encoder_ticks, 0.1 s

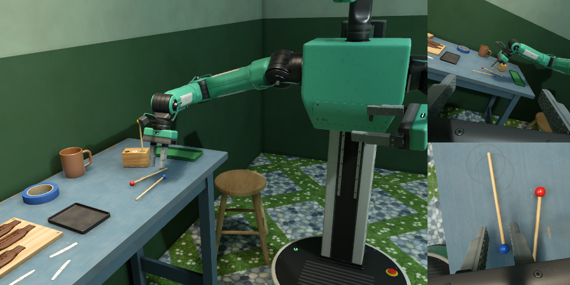R joints -37 69 38 115 -109 76 9, 446 -577 73, 35 0 -94, 3 -100 1, 28. L joints 48 22 -17 93 -64 82 -35, 598 87 335, -16 -98 -7, -97 14 21, 110. Torso joints 591. Camera 1425 141 583, -84 -42 -34, -44 90 -4
1632,2833,2476,3352,803,2909,2155,28,2594,2299,1852,3108,1315,2983,1655,110,591

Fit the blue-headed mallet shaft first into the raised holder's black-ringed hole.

1644,2857,2398,3324,789,2840,2169,28,2594,2299,1852,3108,1315,2984,1655,110,591
